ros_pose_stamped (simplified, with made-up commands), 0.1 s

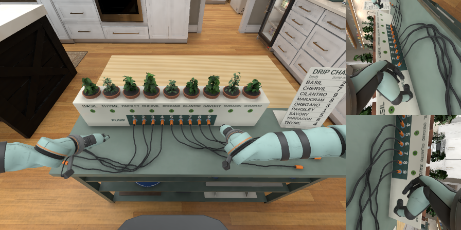R 447 -235 898, 29 -57 -77, 89 45 0, 8, tips 15 25 91, 15 54 92, 5 37 62. L 432 301 881, 48 32 -81, -52 85 3, 9, tips 15 -24 91, 15 -54 92, 6 -37 62. Base. Head 0 45. Camera 116 1 1411, 65 0 -76, 0 -100 0
right_pose: {position: {x: 0.4466, y: -0.2352, z: 0.8985}, orientation: {x: 0.491, y: 0.801, z: -0.179, w: 0.292}}
right_gripper: {position: 0.0083}
right_thumb: {thumb_x: 0.0151, thumb_y: 0.0247, thumb_z: 0.0909}
right_index: {index_x: 0.0148, index_y: 0.0544, index_z: 0.0917}
right_middle: {middle_x: 0.0054, middle_y: 0.0367, middle_z: 0.0624}
left_pose: {position: {x: 0.4322, y: 0.3006, z: 0.8812}, orientation: {x: -0.255, y: 0.918, z: 0.097, w: 0.289}}
left_gripper: {position: 0.0085}
left_thumb: {thumb_x: 0.0151, thumb_y: -0.0244, thumb_z: 0.0906}
left_index: {index_x: 0.0148, index_y: -0.0543, index_z: 0.0919}
left_middle: {middle_x: 0.0056, middle_y: -0.0367, middle_z: 0.0624}
base: {forward: 0.0000, left: 0.0000, turn_left: 0.000}
head: {pan: 0.000, tilt: 0.778}

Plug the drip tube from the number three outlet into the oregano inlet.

right_pose: {position: {x: 0.4467, y: -0.2354, z: 0.8984}, orientation: {x: 0.492, y: 0.801, z: -0.179, w: 0.291}}
right_gripper: {position: 0.0086}
right_thumb: {thumb_x: 0.0155, thumb_y: 0.0254, thumb_z: 0.0904}
right_middle: {middle_x: 0.0054, middle_y: 0.0367, middle_z: 0.0626}
left_pose: {position: {x: 0.4226, y: 0.3351, z: 0.8698}, orientation: {x: -0.322, y: 0.894, z: 0.120, w: 0.289}}
left_gripper: {position: 0.0089}
left_thumb: {thumb_x: 0.0150, thumb_y: -0.0242, thumb_z: 0.0906}
left_index: {index_x: 0.0148, index_y: -0.0543, index_z: 0.0920}
left_middle: {middle_x: 0.0056, middle_y: -0.0367, middle_z: 0.0626}
